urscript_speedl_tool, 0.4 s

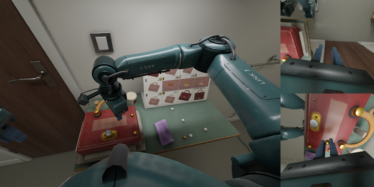R -92 342 233, 0 100 0, -62 0 79, 14. L -393 309 129, -1 100 0, -100 -1 -1, 30. Base. Head -10 43. Camera 482, 0 68 73, 100 0 0

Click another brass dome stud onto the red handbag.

speedl(in_tool([0.191, 0.019, 0.005, -0.01, 0.01, -0.69]), a=5) # right
rq_move(254) # right
speedl(in_tool([0.000, 0.000, 0.000, 0.00, 0.00, 0.00]), a=5) # left
rq_move(185) # left
set_base([0.000, 0.000, 0.000])
set_head([0.00, 0.00])
